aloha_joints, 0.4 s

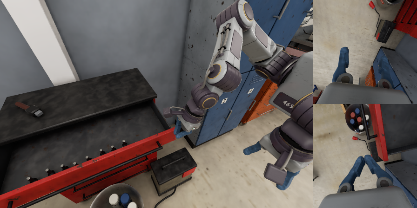R joints 133 21 41 102 51 -13 -16, 463 -192 154, 33 -8 -94, 1 -100 9, 0. L joints 147 -2 51 93 45 -55 7, 367 25 245, 0 0 -100, 0 -100 0, 72. Torso joints 572. Base. Camera 659 48 584, -30 -66 -69, -91 42 -1
[2.565, -0.035, 0.891, 1.620, 0.786, -0.959, 0.127, 1.00, 2.324, 0.365, 0.709, 1.779, 0.893, -0.229, -0.286, 0.00, 0.572, 0.000, 0.000, 0.000]

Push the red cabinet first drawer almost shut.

[2.565, -0.034, 0.892, 1.620, 0.786, -0.959, 0.127, 1.00, 1.985, 0.185, 0.627, 1.444, 0.702, 0.029, -0.315, 0.00, 0.572, 0.000, 0.000, 0.000]
